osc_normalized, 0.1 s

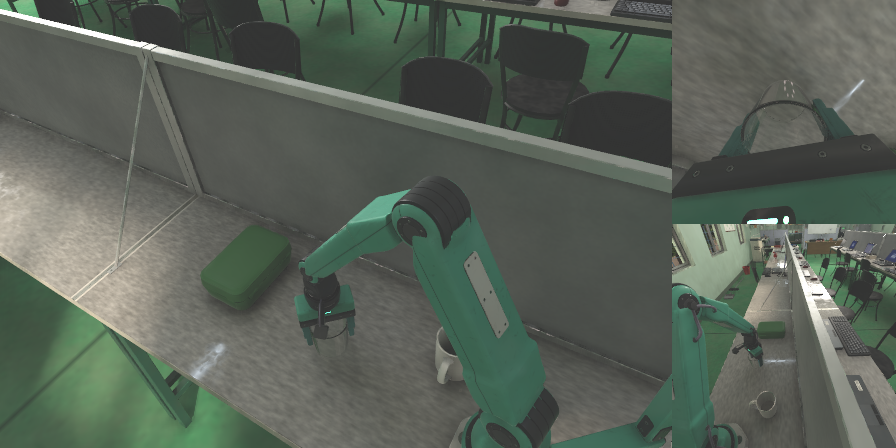R 319 230 48, 0 0 -100, 0 100 0, 78. Camera -275 258 929, 72 -9 -69, -21 -97 -9

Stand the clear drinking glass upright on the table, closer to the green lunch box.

[0.000, 0.000, 0.056, 0.000, 0.000, 0.000, -0.23]
